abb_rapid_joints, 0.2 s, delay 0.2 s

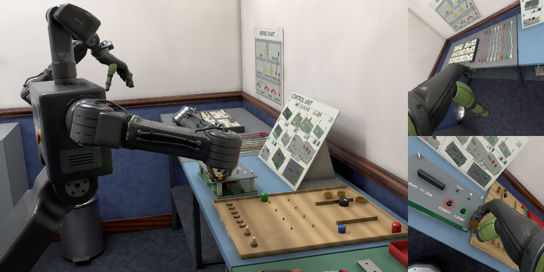R joints 75 29 -85 119 41 -97 98, 450 -62 84, -1 5 -100, 98 -21 -2, 17, tips 17 30 124, 24 62 126, 7 63 125, -10 43 56, -22 42 51. L joints 110 104 -66 117 86 -99 30, 299 502 321, 0 0 -100, -94 -35 1, 96, tips 15 12 123, 21 -106 124, 4 -106 125, -13 -107 122, -28 -104 102. Torso joints 358. Base. Camera -176 -1339 579, 40 88 -25, 90 -42 -5
T_ROB_R: MoveAbsJ [74.6,29.4,-84.5,118.6,41.0,-97.4,97.5], vmax, fine, tool0;
T_ROB_R: g_MoveTo 17.3;
T_ROB_R: Set_thumb [16.7,30.2,124.3];
T_ROB_R: Set_index [23.9,61.9,125.8];
T_ROB_R: Set_middle [7.0,63.1,125.0];
T_ROB_R: Set_ring [-9.7,42.7,55.8];
T_ROB_R: Set_little [-21.8,41.6,50.6];
T_ROB_L: MoveAbsJ [109.5,103.7,-65.7,117.3,85.8,-99.4,29.6], vmax, fine, tool0;
T_ROB_L: g_MoveTo 96.0;
T_ROB_L: Set_thumb [15.1,12.0,123.1];
T_ROB_L: Set_index [21.1,-105.7,124.2];
T_ROB_L: Set_middle [4.0,-106.2,125.3];
T_ROB_L: Set_ring [-12.5,-106.9,121.5];
T_ROB_L: Set_little [-28.1,-104.4,102.2];
Set_torso [358.4];
Set_base [0.0,0.0,0.0];

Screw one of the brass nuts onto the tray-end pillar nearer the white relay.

T_ROB_R: MoveAbsJ [84.3,15.1,-93.4,101.3,63.3,-114.9,143.7], vmax, fine, tool0;
T_ROB_R: g_MoveTo 2.6;
T_ROB_R: Set_thumb [16.7,45.3,118.9];
T_ROB_R: Set_index [22.1,53.4,123.2];
T_ROB_R: Set_middle [6.3,54.3,121.8];
T_ROB_R: Set_ring [-10.2,42.3,56.0];
T_ROB_R: Set_little [-21.4,41.2,50.8];
T_ROB_L: MoveAbsJ [109.5,103.6,-65.5,117.4,85.8,-99.6,29.7], vmax, fine, tool0;
Set_base [0.1,0.0,0.0];
